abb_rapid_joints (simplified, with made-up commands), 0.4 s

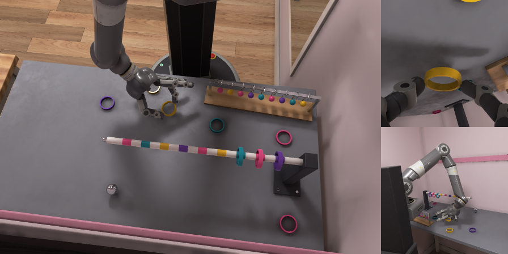R joints 34 55 -21 122 -82 -69 -44, 409 -185 858, 39 53 -75, -55 79 28, 51, tips 0 -41 176, 30 110 169, 0 34 178, -30 112 167. Torso joints 858. Base. Camera 881 -191 1784, -37 7 -92, 20 98 0
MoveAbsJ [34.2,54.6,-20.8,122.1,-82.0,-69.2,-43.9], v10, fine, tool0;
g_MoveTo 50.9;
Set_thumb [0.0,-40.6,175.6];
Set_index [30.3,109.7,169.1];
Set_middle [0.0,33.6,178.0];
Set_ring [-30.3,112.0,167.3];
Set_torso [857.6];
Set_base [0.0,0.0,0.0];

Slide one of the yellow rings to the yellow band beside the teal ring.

MoveAbsJ [43.1,57.6,-17.7,112.5,-87.0,-81.2,-14.0], v150, fine, tool0;
g_MoveTo 36.1;
Set_thumb [0.0,-36.6,174.9];
Set_index [30.3,113.4,165.8];
Set_middle [0.0,28.1,176.5];
Set_ring [-30.3,110.0,168.8];
